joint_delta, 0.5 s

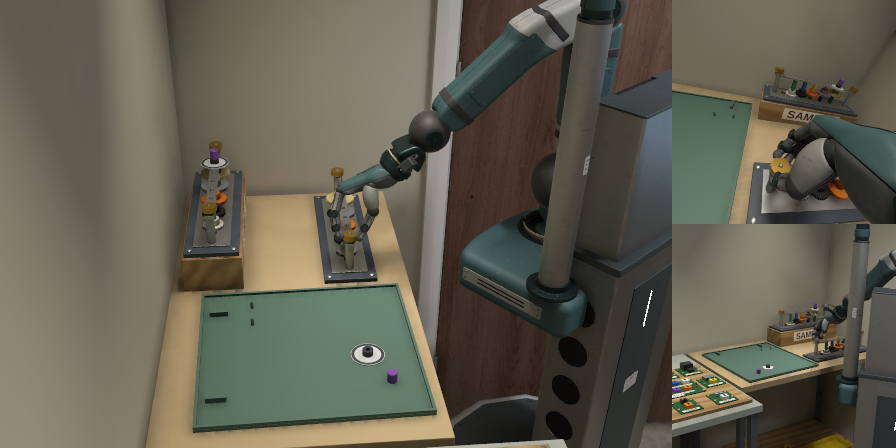R joints -56 -9 143 2 37, 260 360 889, -19 36 -91, 88 47 0, 18, tips 13 31 123, 24 63 125, 5 66 125. Torso joints 470. Base. Camera -689 1231 1641, 65 -57 -49, -66 -75 0

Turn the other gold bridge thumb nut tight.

R504499501500508507t500495500i501505500m500504500 B500500500
